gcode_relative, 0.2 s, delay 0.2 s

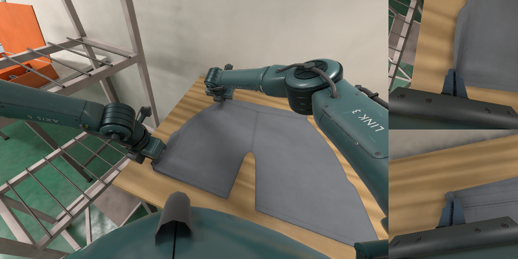R 716 -196 842, 54 -36 -76, -48 -87 8, 5. L 400 88 852, 20 -18 -96, -48 -88 7, 3. Base. Head -5 46. Camera 110 -7 1274, 69 -6 -72, -9 -100 0

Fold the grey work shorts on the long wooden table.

T1 G91 G1 X-0.7 Y-4.3 Z10.5 A0.3 B0.0 C-0.3 S7.0
T2 G91 G1 X-0.8 Y-7.5 Z25.6 A0.4 B-0.5 C-0.2 S0.0
